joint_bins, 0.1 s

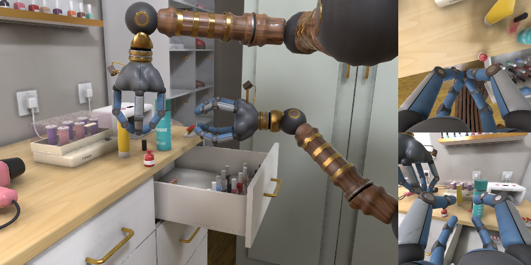R joints 62 -15 -64 130 48 -55 86, 656 9 322, 77 64 0, 45 -54 -71, 61, tips 0 -40 179, 40 0 179, 0 40 179, -40 0 179. L joints -54 90 85 113 -88 -90 90, 653 239 327, 9 3 -100, 85 -53 6, 15, tips 0 20 175, 15 0 174, 0 -15 174, -15 0 174. Torso joints 257. Camera -99 684 532, 73 -64 -24, -66 -75 0

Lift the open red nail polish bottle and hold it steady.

128 129 127 125 130 131 125 80 128 128 128 128 128 128 128 128 128 128 128 128 128 128 130 118 126 127 150 10 128 121 124 119 128 123 128 137 123 137 128 123 126
